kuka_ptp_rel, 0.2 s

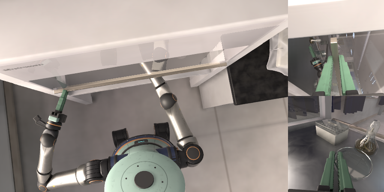R joints 70 -9 -35 27 -116 30 -35, 758 66 45, 72 61 -35, 64 -77 -2, 7. L joints -23 66 53 134 -92 35 94, 437 306 264, 89 -46 0, 0 0 100, 14. Torso joints 113. Camera 247 -32 1431, 10 -2 -100, -16 -99 0

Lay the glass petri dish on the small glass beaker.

R: PTP_REL {A1 -0.62, A2 1.10, A3 -0.68, A4 2.75, A5 -1.52, A6 0.89, A7 2.68}
R: GRIP(0.3)
L: GRIP(0.2)
